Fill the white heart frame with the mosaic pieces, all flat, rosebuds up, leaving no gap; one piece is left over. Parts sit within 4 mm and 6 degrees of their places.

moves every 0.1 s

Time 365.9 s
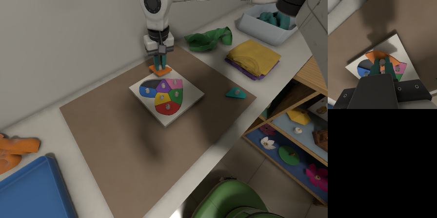C560 R497590352500600500593500538016e576519334 E460560

R480504476499463500500
R480507476500466500500
R485513481500478500500
R491517488
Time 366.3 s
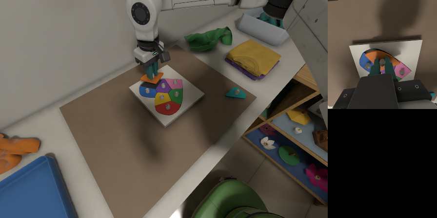C560 R489593343500600500567500575016e570521335 E460560

R496513495
R499504498500500501500
hold
R501499500500500500500
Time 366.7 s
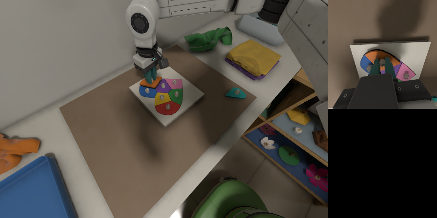C560 R488596341499600500565500576016e569523336 E460560

hold
R500501501
R500502501
R501504500
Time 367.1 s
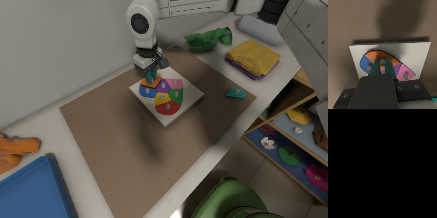C560 R488597342500600500566500575016e569524336 E460560

R501506500
R500506500
R500506500
R500504500
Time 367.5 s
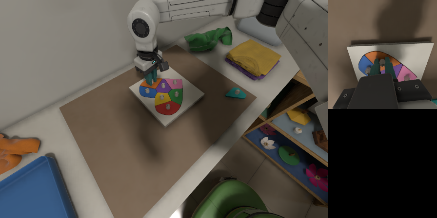C560 R488599342500600500566500575016e569525336 E460560

hold
hold
R500500500500499500516
hold
hold
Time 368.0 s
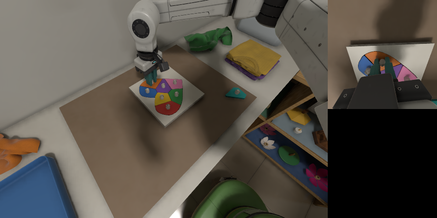C560 R488599342500600500565500576016e569525336 E460560

hold
hold
hold
hold
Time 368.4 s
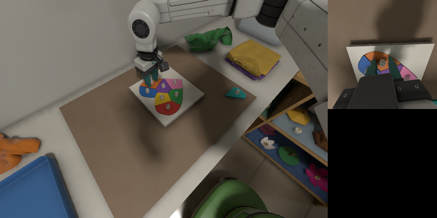C560 R488600342500600500565500576032e569525336 E460560

hold
R501493499
R501482499e503494500
R503468498500501500540
R506458496500501500540
